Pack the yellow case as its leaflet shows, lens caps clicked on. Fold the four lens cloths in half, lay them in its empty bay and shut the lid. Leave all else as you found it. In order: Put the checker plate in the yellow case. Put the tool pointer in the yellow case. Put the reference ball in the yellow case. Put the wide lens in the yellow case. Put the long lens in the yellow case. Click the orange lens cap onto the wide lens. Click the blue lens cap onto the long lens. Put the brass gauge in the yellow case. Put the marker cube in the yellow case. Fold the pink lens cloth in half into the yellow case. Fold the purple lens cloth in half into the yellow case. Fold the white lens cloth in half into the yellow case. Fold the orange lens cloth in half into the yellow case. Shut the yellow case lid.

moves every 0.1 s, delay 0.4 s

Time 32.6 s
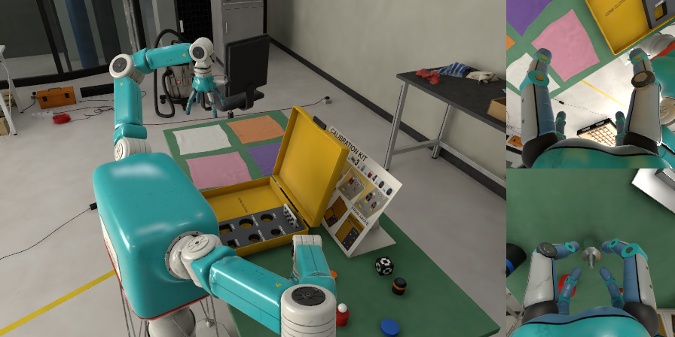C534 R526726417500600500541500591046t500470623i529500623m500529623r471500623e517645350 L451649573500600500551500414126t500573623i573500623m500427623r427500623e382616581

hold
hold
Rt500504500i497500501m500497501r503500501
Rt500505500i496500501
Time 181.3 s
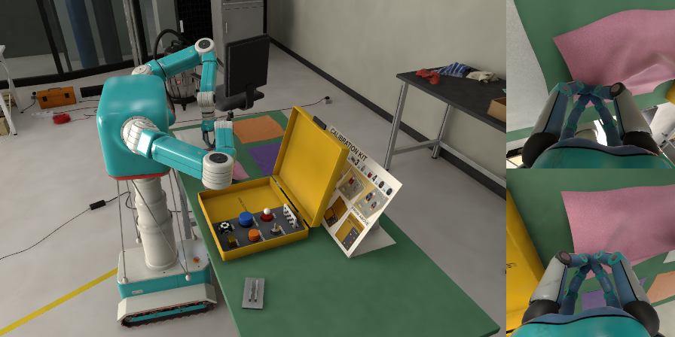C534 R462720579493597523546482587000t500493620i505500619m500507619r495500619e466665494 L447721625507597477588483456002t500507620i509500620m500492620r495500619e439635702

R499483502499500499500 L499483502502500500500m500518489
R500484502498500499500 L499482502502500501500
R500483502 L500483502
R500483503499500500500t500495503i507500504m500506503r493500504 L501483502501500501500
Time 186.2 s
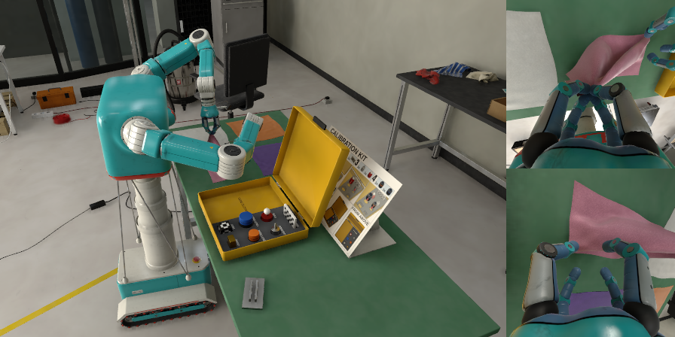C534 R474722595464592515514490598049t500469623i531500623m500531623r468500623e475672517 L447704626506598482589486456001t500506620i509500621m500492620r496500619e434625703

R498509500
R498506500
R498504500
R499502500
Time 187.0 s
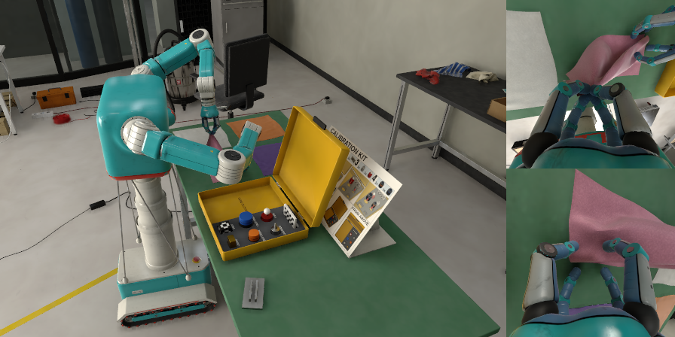C534 R473731596464592515515490598049t500469623i531500623m500531623r468500623e474677517 L447704626506598482589486456001t500506620i509500621m500492620r496500619e434625703

Rt500501500i499500500m500499500r501500500
R498499499t500503499i496500499m500496499r504500499
Rt500507498i490500497m500490497r510500497
R498499499t500501500i499500500m500499500r502500500
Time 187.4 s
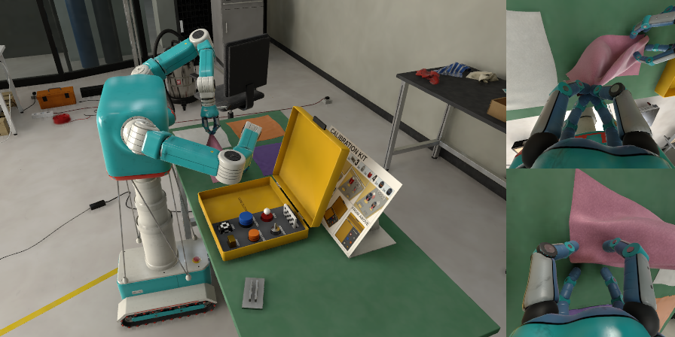C534 R473731596464592515515490598049t500469623i531500623m500531623r468500623e474677517 L447704626506598482589486456001t500506620i509500621m500492620r496500619e434625703

R498499499t500505499i494500498m500493498r507500498
R498499498t500501501i500500502m500500502r500500502
R498499498t500502500i498500500m500498500r503500500
R498499499t500507498i490500497m500491497r510500497
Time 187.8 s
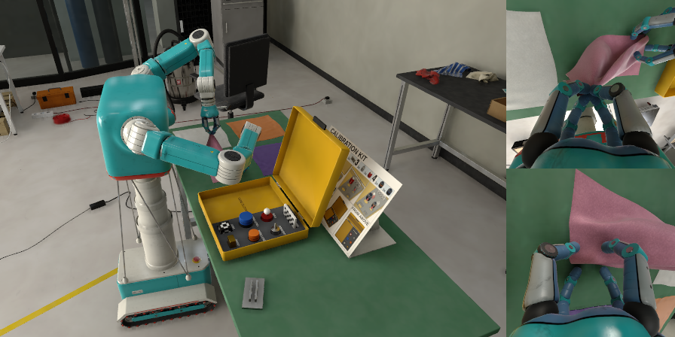C534 R473731595464592515515489598043t500472622i528500622m500528622r472500622e474677517 L447704626506598482589486456001t500506620i509500621m500492620r496500619e434625703

R498499499t500504501i497500501m500496501r504500501
R498500499i498500501r502500501
R498500499t500502501i500500502m500500502r501500502
R497499499t500505500i497500501m500496500r503500500
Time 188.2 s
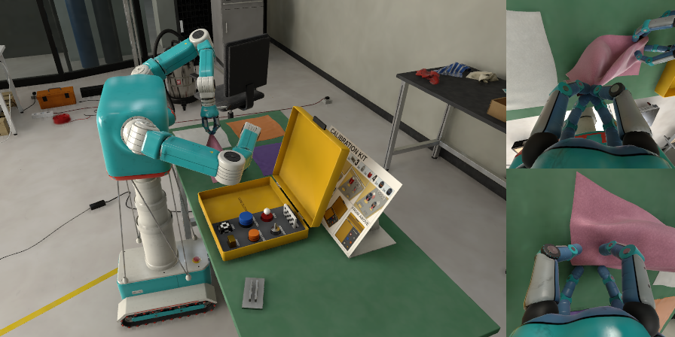C534 R472731595464592515515490598037t500475623i525500622m500525623r475500623e474677516 L447704626506598482589486456001t500506620i509500621m500492620r496500619e434625703

Rt500505500i496500500m500495500r505500500
R498499498t500505500i495500500m500495500r505500500
Rt500505500i495500500m500495500r505500500
R498499499t500505500i495500500m500495500r504500500
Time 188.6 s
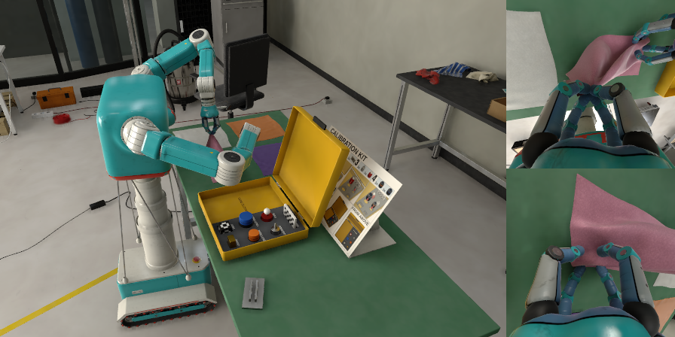C534 R471732594464592515515490598028t500479623i521500623m500521623r480500623e473678516 L447704626506598482589486456001t500506620i509500621m500492620r496500619e434625703

R497499499t500505500i495500500m500495500r505500500
Rt500504500i495500500m500495500r505500500
R498500499t500505498i493500497m500493497r507500497
R498500499t500512494i484500491m500484491r517500491
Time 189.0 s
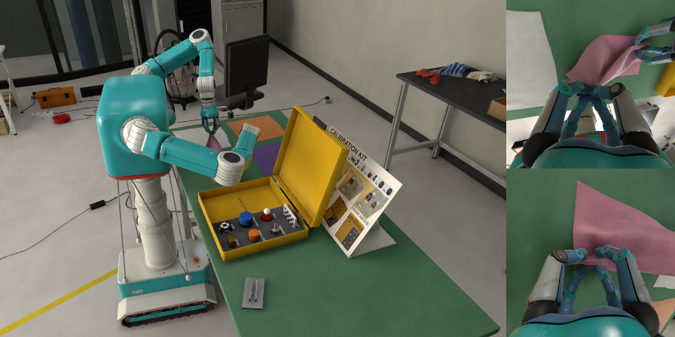C534 R471732594464592515515490598017t500485623i516500623m500515623r485500623e473678515 L447704626506598482589486456001t500506620i509500621m500492620r496500619e434625703

R498499498t500518489i476500484m500476483r525500483
Rm500475483
Rm500476484
R499499500
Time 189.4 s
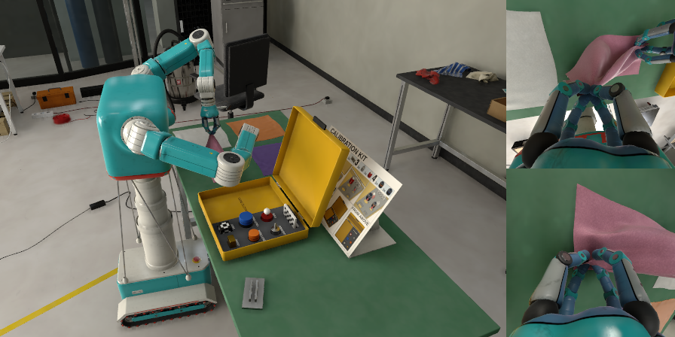C534 R470732594464592515515489598008t500489624i512500623m500511624r489500624e473678515 L447704626506598482589486456001t500506620i509500621m500492620r496500619e434625703

hold
hold
hold
hold
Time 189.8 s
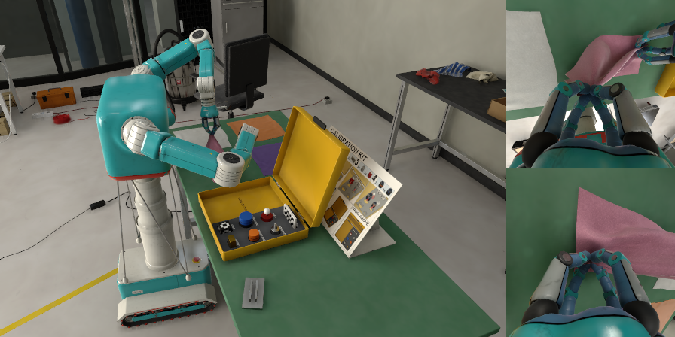C534 R470732593464592515515489598005t500491623i509500622m500510623r491500623e473678514 L447704626506598482589486456001t500506620i509500621m500492620r496500619e434625703

R499497499 L499498500
R498494498500501499500
R498492497499502498500
R497490497499503498500e501490495 L499498500
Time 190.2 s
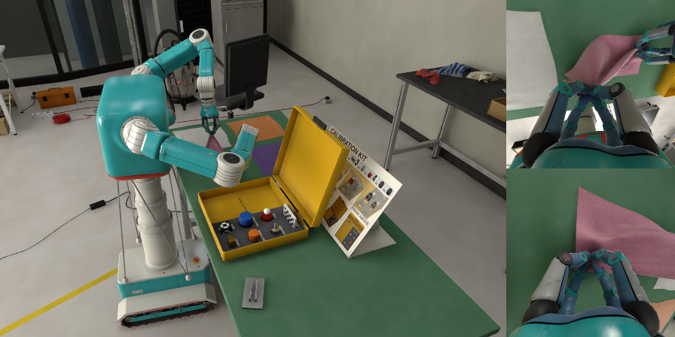C534 R470732593464592515515490598005t500491623i509500622m500510623r491500623e473678514 L447704626506598482589486456001t500506620i509500621m500492620r496500619e434625703

R496487496500504497500
R496485495500504497500 L499497500
R496484494499504497500 L499496499
R496484495499504497500 L500497499501500500500
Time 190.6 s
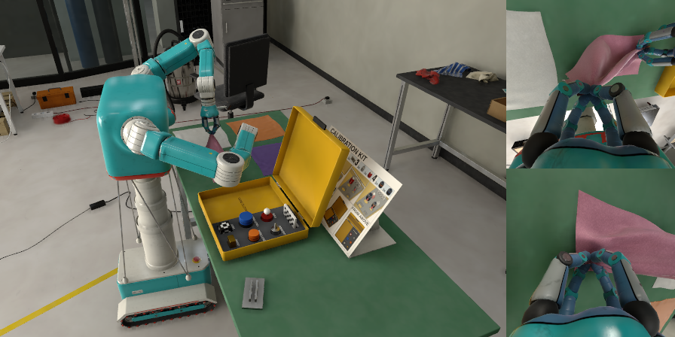C534 R469731592466593515516490598005t500491623i509500622m500510623r491500623e473677513 L447704626506598482589486456001t500506620i509500621m500492620r496500619e434625703

R496484495499504497500 L500497500
R496485494499505497500 L499496500
R496485494499505497500 L499495500
R496484495499504497500 L499496500
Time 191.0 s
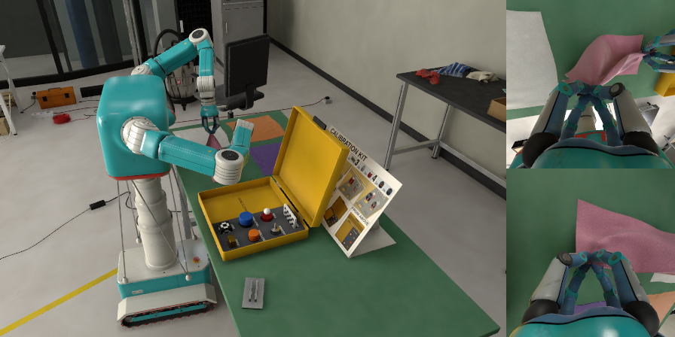C534 R468725591471594516521490597005t500491623i509500621m500510623r491500623e473672510 L447703626506598482589486456001t500506620i509500621m500492620r496500619e434625703

R497484495499504497500 L499496500
R497484495500504498500 L499495500
R496484495500504498500 L499495500
R496484496499503497500 L499495499
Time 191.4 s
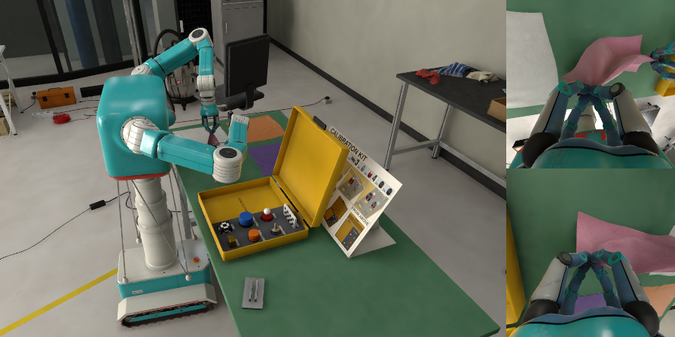C534 R467719588476596517527490596006t500491623i508500621m500510623r491500623e472668507 L447702626506598483589487456001t500506620i509500621m500492620r496500619e434624703

R496484497499503497500 L499494500
R496484496499504498500 L499494500
R496484496500504498500 L499494500
R496484497500504497500 L499494499501500500500
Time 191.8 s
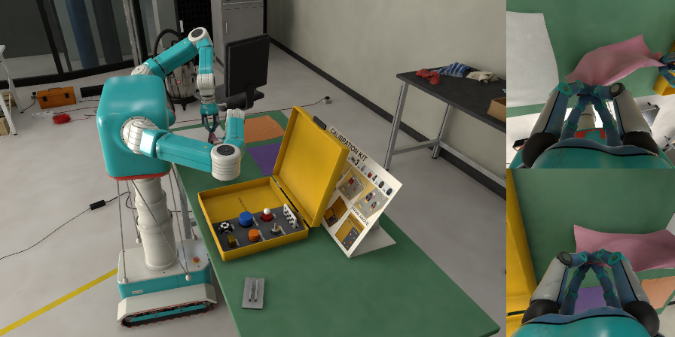C534 R466713586481597517533490594006t500491623i508500621m500510623r491500623e472664504 L447701626506598483589487456001t500506620i509500621m500492620r496500619e433624703

R496484497499504497500 L499494500
R496484498499503498500 L499494500
R496484498500503498500 L500493500
R496484498500503497500 L500493499
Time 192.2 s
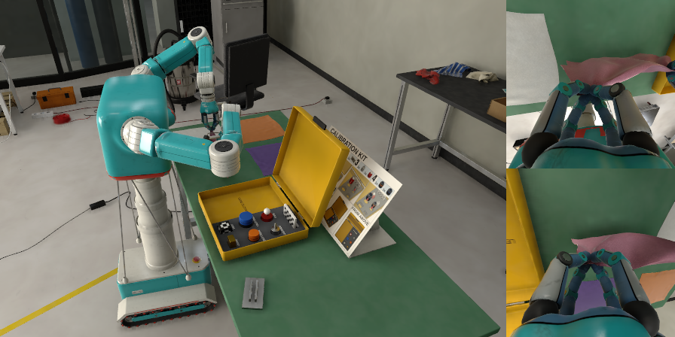C534 R464707585486597517537489592006t500491623i508500621m500510623r491500623e471659503 L447699626506598483589487456001t500506620i509500621m500492620r496500619e433623704

R496486498499503498500 L499494499
R497488499499503498500 L499495500
R498490499 L500496501
R498493499500501499500 L500497500
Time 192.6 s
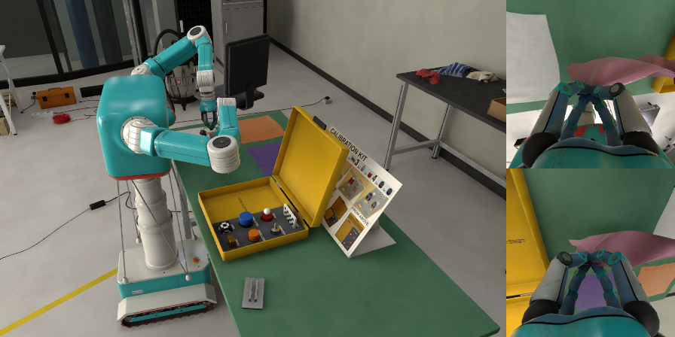C534 R463701584490598517541489590006t500491623i508500621m500510623r491500623e471655502 L447697626506598483589487456001t500506620i509500621m500492620r496500619e432622703

hold
R499498500 L499498500
hold
hold
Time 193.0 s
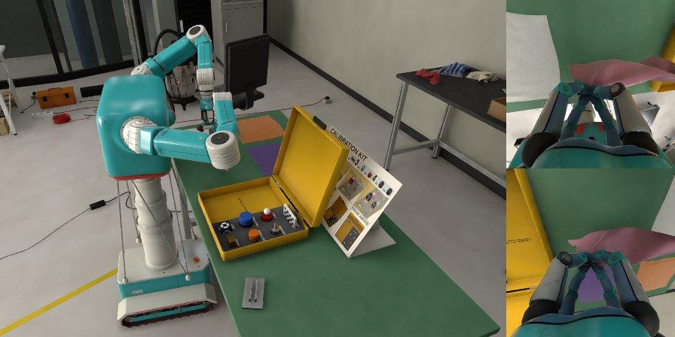C534 R462695583494598516545488589006t500491623i508500621m500510623r491500623e470651502 L447695626506598483589487456001t500506620i509500621m500492620r496500619e432621704

hold
hold
hold
hold
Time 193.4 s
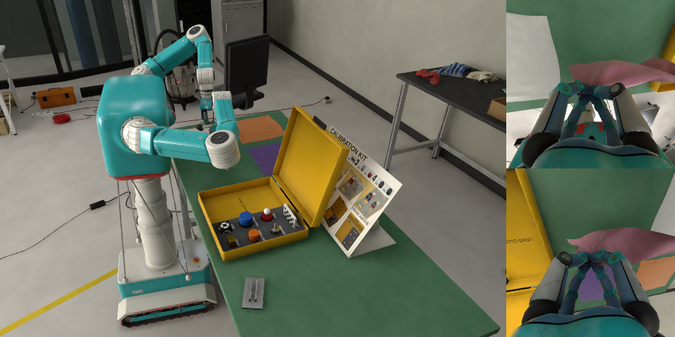C534 R462695583495598516545488588006t500491623i508500621m500510623r491500623e470651502 L448695626506598483589487456001t500506620i509500621m500492620r496500619e432621704

hold
hold
hold
hold
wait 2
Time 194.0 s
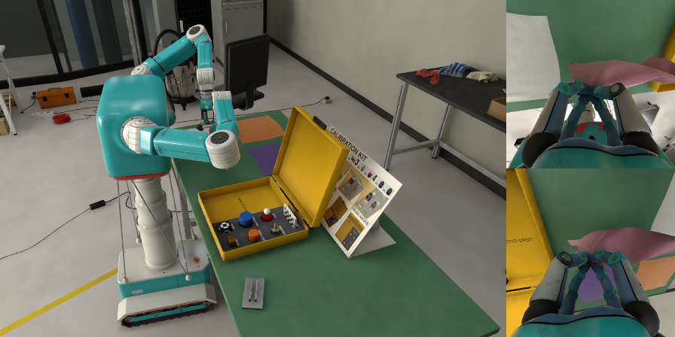C534 R462695583495598516545488588006t500491623i508500621m500510623r491500623e470651502 L448695626506598483589487456001t500506620i509500621m500492620r496500619e432621704

hold
hold
hold
hold
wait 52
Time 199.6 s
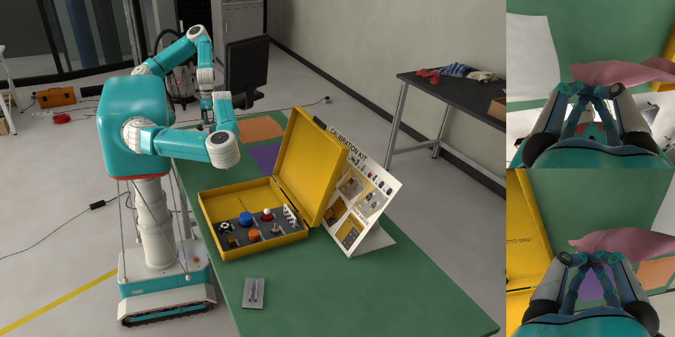C534 R462695583495598516545488588006t500491623i508500621m500510623r491500623e470651502 L448695626506598483589487456000t500506620i509500621m500492620r496500619e432621704

hold
hold
hold
hold
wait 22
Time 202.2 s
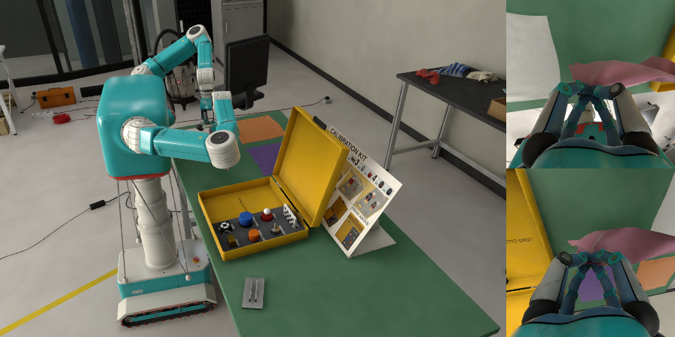C534 R462695583495598516545488588006t500491623i508500621m500510623r491500623e470651502 L448695626506598483589487456001t500506620i509500621m500492620r496500619e432621704

hold
hold
hold
hold
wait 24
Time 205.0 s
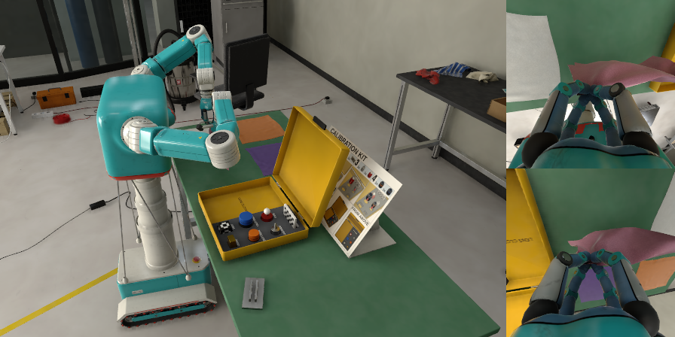C534 R462695583495598516545488588005t500491623i508500621m500510623r491500623e470651502 L448695626506598483589487456001t500506620i509500621m500492620r496500619e432621704

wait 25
R499498501500502500500 L500498501500501500500
R499497503500503500500 L502497504500503500500
R498496506500504500500 L505496507501504500500
R498496508499505500500 L506496509501505500500
R498495509499506500500 L508495510501506500500
R498494511499507500500 L510494513501507500500
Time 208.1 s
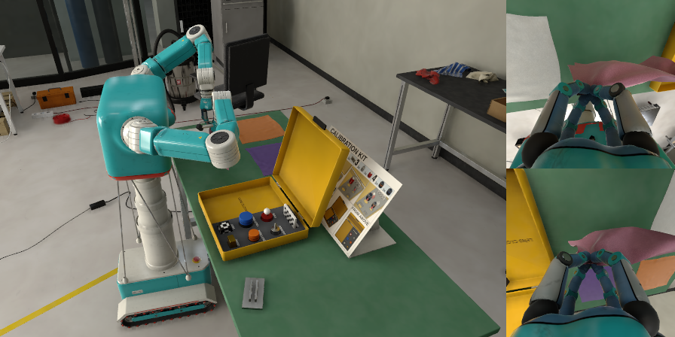C534 R462695583495598517547488588005t500491623i508500621m500510623r491500623e470651502 L448694627506598483588487455000t500506620i509500621m500492620r496500619e432621704

R498493512499508499500 L510494514500508501500
R498494512499508499500 L510494514501508501500
R498494511500508500500 L511494514501508500500
R498494511500508500500 L510494513501508500500
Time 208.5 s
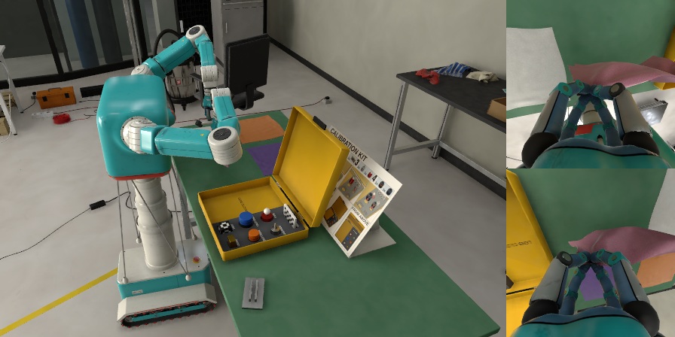C534 R462693587496599516553489584005t500491623i508500621m500510623r491500623e472650506 L451693631504599484584488448000t500506620i509500621m500492620r496500619e431622707

R498493512499508500500 L510494513501508500500
R497494512499508500500 L510494513501508499500
R498495510500507500500 L509495512501507500500
R498495508500505500500 L507495510500505500500
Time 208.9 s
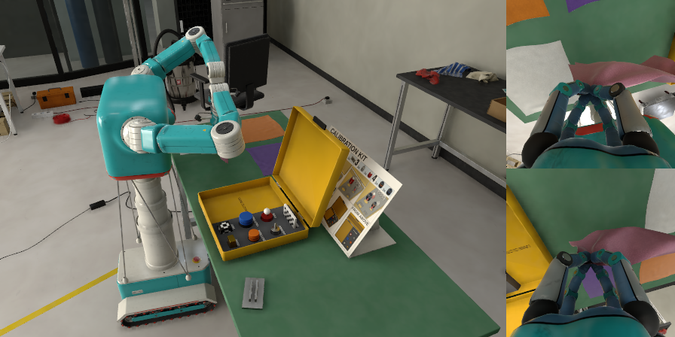C534 R461691592498599515563489577006t500491623i508500621m500510623r491500622e474648512 L456691637501599485578489438001t500506620i509500621m500493620r496500619e429624711

R498496506500504499500 L505496507500504500500
R498497505499503499500 L503497505500503500500
L501498502
hold
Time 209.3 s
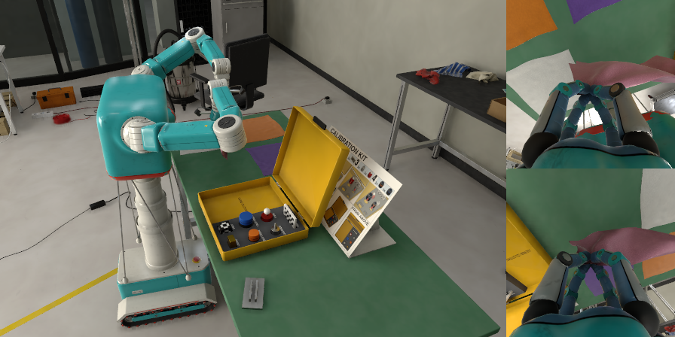C534 R461689597500599515571490570006t500491623i508500621m500510623r491500622e475646518 L461689642500599486570490430000t500506620i509500621m500493620r496500619e428626714

hold
hold
hold
hold
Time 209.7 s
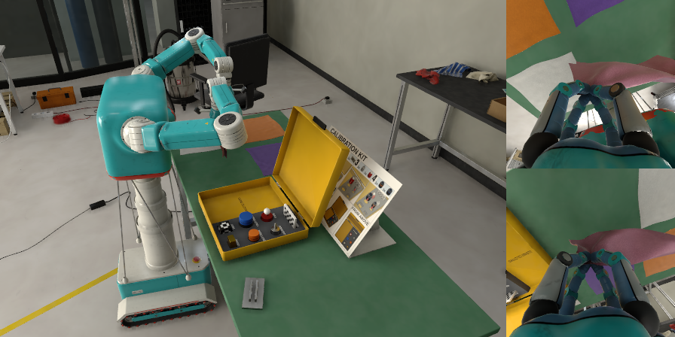C534 R461689598501599513573490567006t500491623i508500621m500510623r491500622e476645521 L462688644499599486568490427000t500506620i509500621m500493620r496500619e428627715

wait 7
B500500495
B499500486
B498500475
L499498499 B498499465
R499498499 L499498499 B498498456
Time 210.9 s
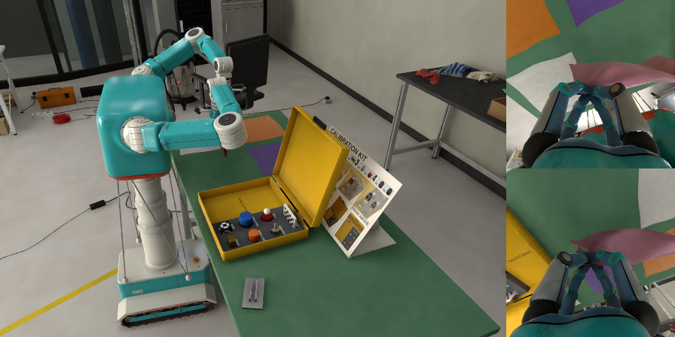C534 R461689598501599514573490567006t500491623i508500621m500510623r491500622e476645521 L462688644499599486568490427000t500506620i509500621m500493620r496500619e428626715

L501499499500501500500 B497497447
R500499499 B496496439
R499499499501501500500 B496494433
B496491427
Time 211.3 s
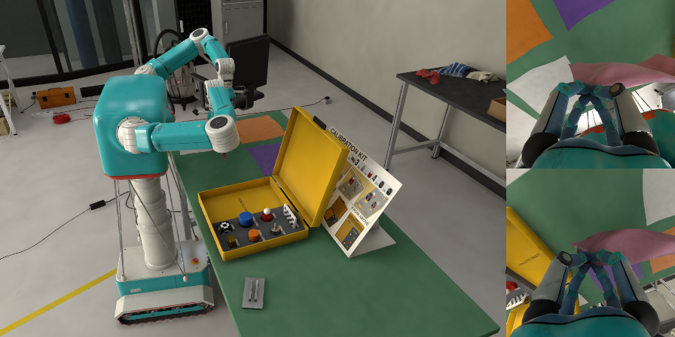C534 R459688592502599513578490562006t500491623i508500621m500510623r491500622e470645515 L464688638498599486562490422000t500506620i509500621m500493620r496500619e434626712

R500499499 L500499499 B496489422
B496487416
B497485412
B498482411
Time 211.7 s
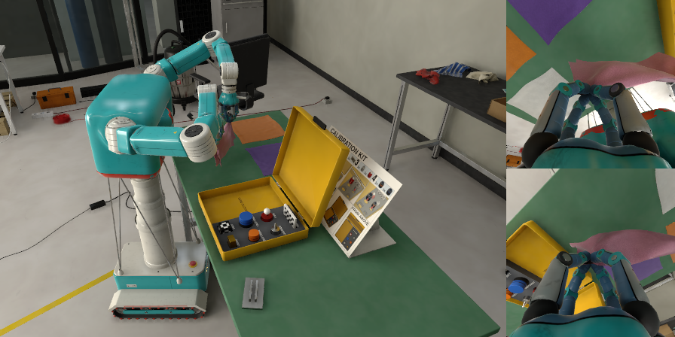C534 R454688579504599514588490546006t500491623i508500621m500510623r491500622e453645502 L468688623496599486547490412000t500506620i509500621m500493620r496500619e450627702

Li481500487 B499479413
B499477418
B499474429
B499471435
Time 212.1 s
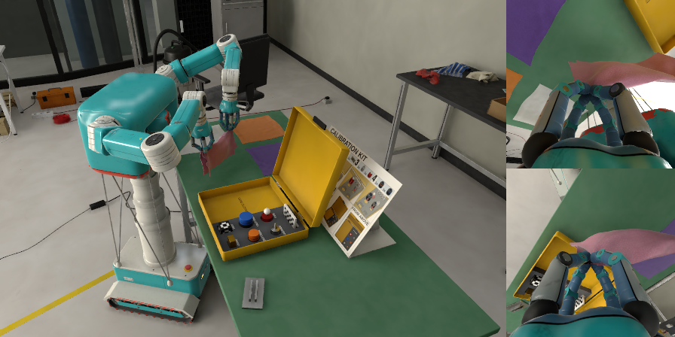C534 R445688563507599512596490525006t500491623i508500621m500510623r491500622e427645489 L468688603493599488526490404000t500506620i509500621m500493620r496500619e468627685

B498469439
R500499499 B498466448
B498465452
B499463462
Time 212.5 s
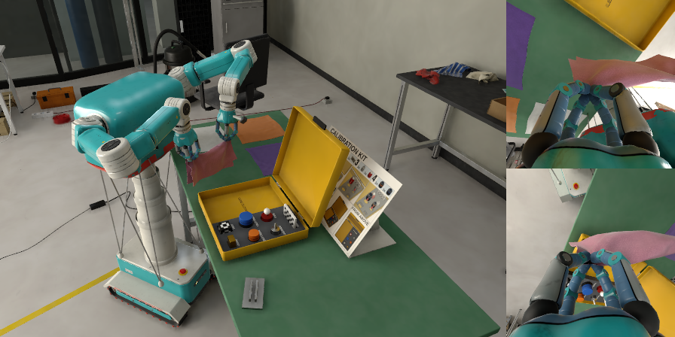C534 R434688549510599510599490502006t500491623i508500621m500510623r491500622e397645481 L465688582490599490503490401000t500506620i509500621m500493620r496500619e485627661

B499461474
L500499501 B499460486
B498458496
R499498502
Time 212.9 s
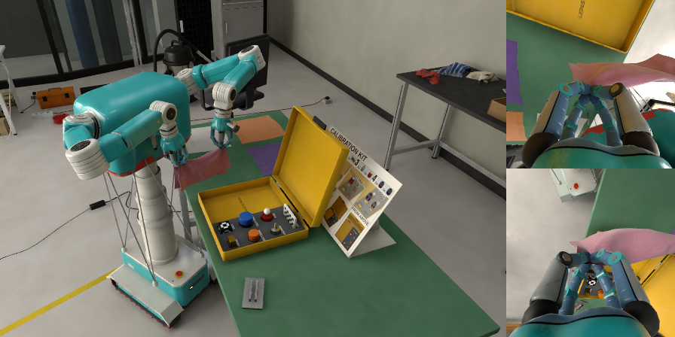C534 R425688541512599509598490486006t500491623i508500621m500510623r491500622e376645480 L461688569489599492487490401000t500506620i509500621m500493620r496500619e493627642

hold
hold
B500500500
hold
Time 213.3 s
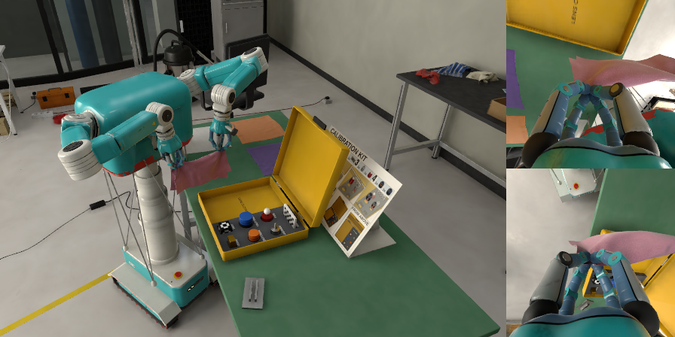C534 R423688539512599508598490483006t500491623i508500621m500510623r491500622e371645480 L461688566488599492484490402000t500506620i509500621m500493620r496500619e496627636

hold
L498498500
R497498501
R499498501 L500499501
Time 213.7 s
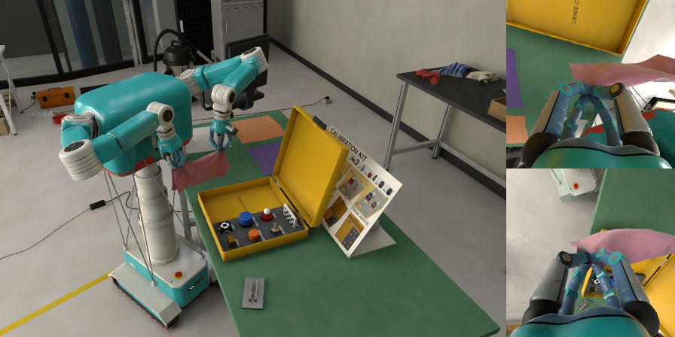C534 R425688539512599508598490484006t500491623i508500621m500510623r491500622e372645480 L461688566488599492485490402000t500506620i509500621m500493620r496500619e496627637

L501499501
hold
hold
hold
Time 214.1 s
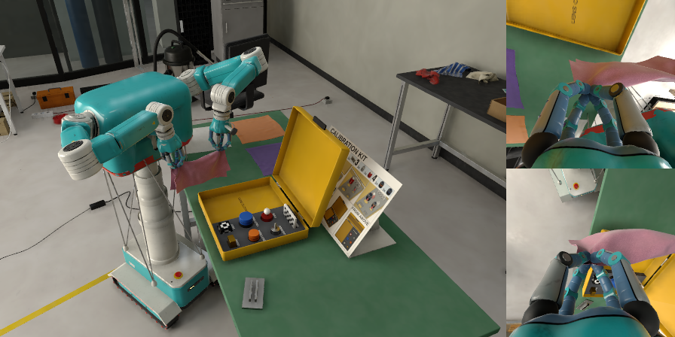C534 R423688539512599508598490483006t500491623i508500621m500510623r491500622e371645480 L460688566488599492484490402000t500506620i509500621m500493620r496500619e496626636

hold
hold
hold
hold
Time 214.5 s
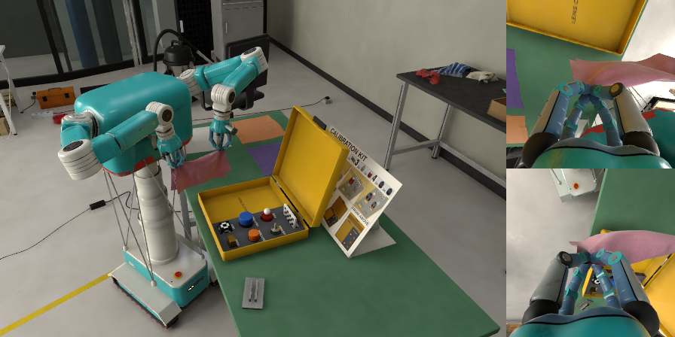C534 R423688539512599508598490483006t500491623i508500621m500510623r491500622e371645480 L461688566488599492484490402000t500506620i509500621m500493620r496500619e496627637

hold
hold
hold
hold
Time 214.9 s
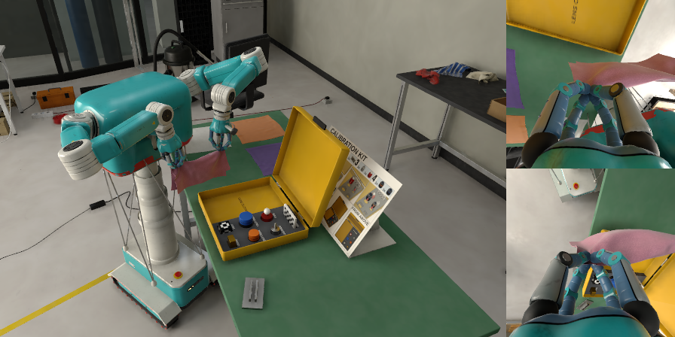C534 R423688539512599508598490483006t500491623i508500621m500510623r491500622e371645480 L461688566488599492484490402000t500506620i509500621m500493620r496500619e496627637

hold
hold
hold
hold
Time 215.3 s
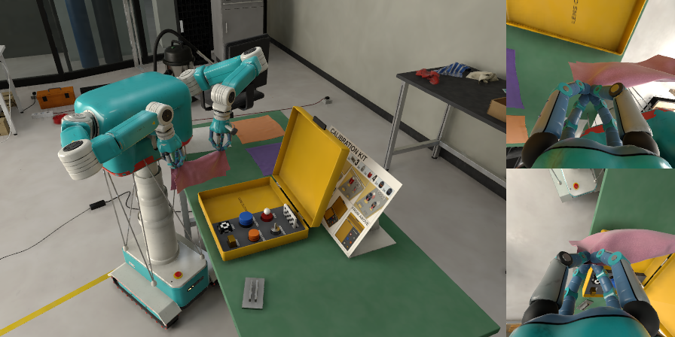C534 R423688539512599508598490483006t500491623i508500621m500510623r491500622e371645480 L461688566488599492484490402000t500506620i509500621m500493620r496500619e496627637

hold
hold
hold
hold
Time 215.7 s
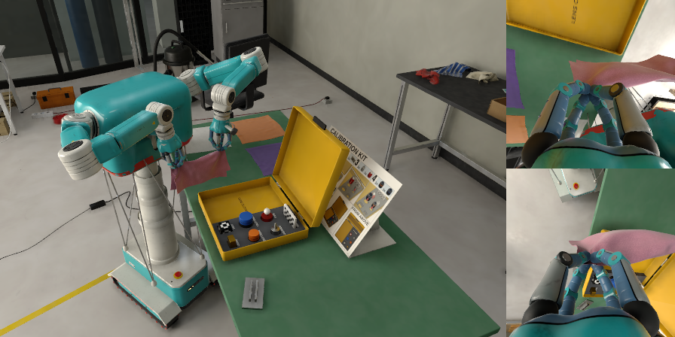C534 R423688539512599508598490483006t500491623i508500621m500510623r491500622e371645480 L461688566488599492484490402000t500506620i509500621m500493620r496500619e496627637

hold
hold
hold
hold
